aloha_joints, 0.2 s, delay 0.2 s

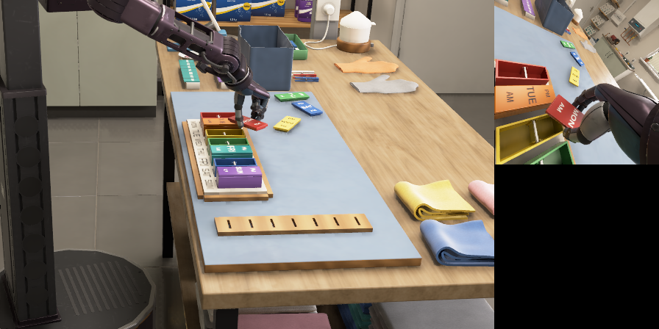R joints 96 102 -123 96 117 -33 -52, 338 -472 92, 0 0 -100, 91 40 0, 35, tips 12 16 104, 20 64 105, 6 64 105, -9 36 47, -19 35 43. Torso joints 743. Base. Camera -393 -2088 773, 38 83 -41, 92 -39 5
[1.671, 1.789, -2.155, 1.668, 2.049, -0.581, -0.903, 0.44, 0.012, 0.016, 0.104, 0.020, 0.064, 0.105, 0.006, 0.064, 0.105, -0.009, 0.036, 0.047, -0.019, 0.035, 0.043, 0.743, 0.000, 0.000, 0.000]

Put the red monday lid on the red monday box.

[1.707, 1.716, -2.202, 1.759, 2.172, -0.786, -1.341, 0.25, 0.013, 0.031, 0.101, 0.020, 0.056, 0.104, 0.005, 0.056, 0.103, -0.009, 0.036, 0.047, -0.018, 0.035, 0.043, 0.743, 0.000, 0.000, 0.000]
